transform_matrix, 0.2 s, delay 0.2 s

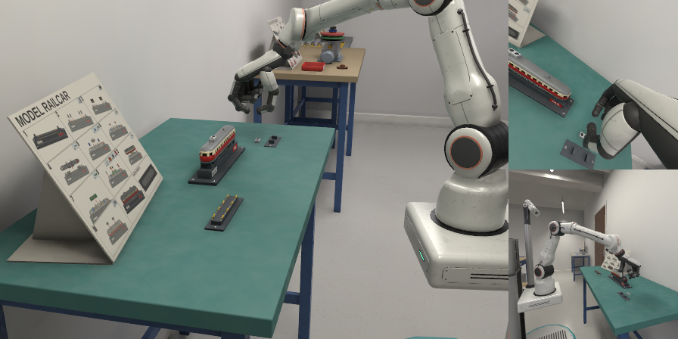R 586 -383 92, 0 1 -100, 99 -17 0, 6, tips 25 47 155, 25 86 156, 9 62 105, -14 57 93, -30 56 84. Base. Camera 486 1193 485, 6 -94 -34, -100 -6 0
matrix: 0.172 0.985 0.000 0.586 0.985 -0.172 0.006 -0.383 0.006 -0.001 -1.000 0.092; gripper: 0.006; thumb: 0.025 0.047 0.155; index: 0.025 0.086 0.156; middle: 0.009 0.062 0.105; ring: -0.014 0.057 0.093; little: -0.030 0.056 0.084
base: 0.000 0.000 0.000

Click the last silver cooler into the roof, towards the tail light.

matrix: 0.171 0.985 -0.002 0.573 0.985 -0.171 -0.002 -0.419 -0.002 -0.002 -1.000 0.052; ring: -0.015 0.057 0.093; little: -0.031 0.056 0.084
